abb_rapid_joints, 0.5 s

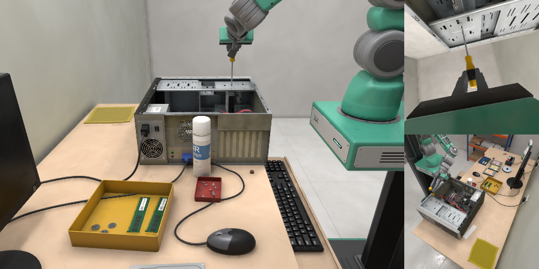R joints 9 4 24 107 65 14 45, 417 -360 314, -1 -89 -46, 100 0 -1, 21. Torso joints 532. Camera 520 797 497, 1 -90 -43, -100 -1 -1
MoveAbsJ [9.0,3.7,23.6,107.0,64.7,13.5,45.0], vmax, fine, tool0;
g_MoveTo 20.9;
Set_torso [532.4];

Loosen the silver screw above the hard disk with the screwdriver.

MoveAbsJ [9.0,4.1,23.8,106.8,64.6,13.3,45.4], vmax, fine, tool0;
g_MoveTo 0.0;
